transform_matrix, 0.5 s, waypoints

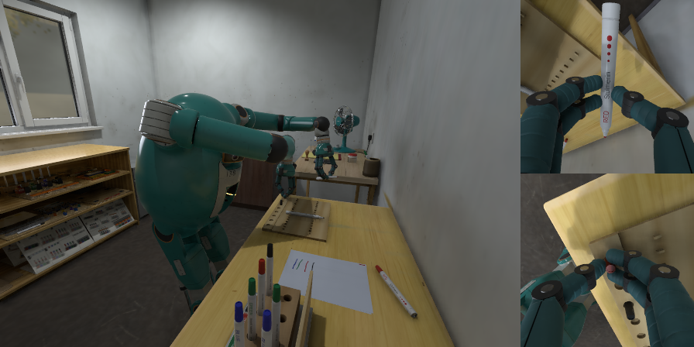R 290 227 33, 1 1 -100, 95 -31 0, 0, tips 0 -9 146, 12 7 147, -12 7 147. L 469 285 122, 21 -26 -94, 76 65 -1, 7, tips 0 12 145, 12 -12 146, -12 -12 146. Base. Camera 501 -767 428, -30 91 -28, 95 32 1
right matrix: 0.313 0.950 0.006 0.290 0.950 -0.314 0.008 0.227 0.009 0.003 -1.000 0.033; gripper: 0.000; thumb: 0.000 -0.009 0.146; index: 0.012 0.007 0.147; middle: -0.012 0.007 0.147
left matrix: -0.610 0.764 0.209 0.469 0.720 0.645 -0.255 0.285 -0.330 -0.005 -0.944 0.122; gripper: 0.007; thumb: 0.000 0.012 0.145; index: 0.012 -0.012 0.146; middle: -0.012 -0.012 0.146
base: 0.000 0.000 0.000

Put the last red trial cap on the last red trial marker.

right matrix: 0.369 0.929 -0.014 0.293 0.929 -0.368 0.023 0.197 0.016 -0.021 -1.000 0.079; thumb: 0.000 -0.006 0.144; index: 0.012 0.005 0.146; middle: -0.012 0.002 0.145
left matrix: -0.591 0.774 0.226 0.467 0.717 0.633 -0.294 0.264 -0.370 -0.012 -0.929 0.121; gripper: 0.000; thumb: 0.000 -0.011 0.132; index: 0.012 0.006 0.137; middle: -0.012 0.008 0.137
